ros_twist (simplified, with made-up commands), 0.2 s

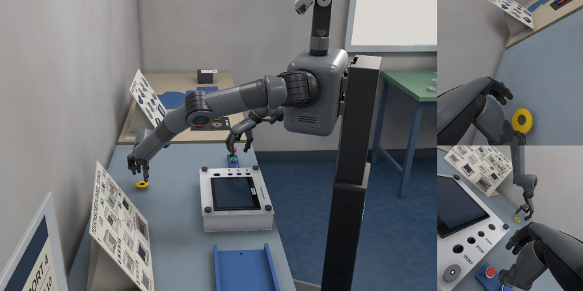R 352 -87 140, 7 5 -100, 80 60 9, 41, tips 17 19 123, 26 76 125, 6 76 125, -13 40 67. L 700 128 60, -1 0 -100, -82 57 1, 68, tips 17 -5 123, 27 -89 124, 6 -89 125, -13 -40 67. Base. Camera -179 1557 928, 32 -85 -41, -93 -36 1

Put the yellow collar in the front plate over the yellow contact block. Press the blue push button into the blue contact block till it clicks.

right_twist: {linear: {x: 0.119, y: -0.169, z: -0.079}, angular: {x: -0.15, y: 0.19, z: -0.60}}
right_gripper: {position: 0.044}
right_thumb: {thumb_x: 0.000, thumb_y: 0.000, thumb_z: 0.000}
right_index: {index_x: 0.000, index_y: 0.000, index_z: 0.000}
right_middle: {middle_x: 0.000, middle_y: 0.000, middle_z: 0.000}
right_ring: {ring_x: 0.000, ring_y: 0.000, ring_z: 0.000}
left_twist: {linear: {x: 0.000, y: 0.000, z: 0.000}, angular: {x: 0.00, y: 0.00, z: 0.00}}
left_gripper: {position: 0.068}
left_thumb: {thumb_x: 0.000, thumb_y: 0.000, thumb_z: 0.000}
left_index: {index_x: 0.000, index_y: 0.000, index_z: 0.000}
left_middle: {middle_x: 0.000, middle_y: 0.000, middle_z: 0.000}
left_ring: {ring_x: 0.000, ring_y: 0.000, ring_z: 0.000}
cmd_vel: {linear: {x: 0.000, y: 0.000}, angular: {z: 0.00}}
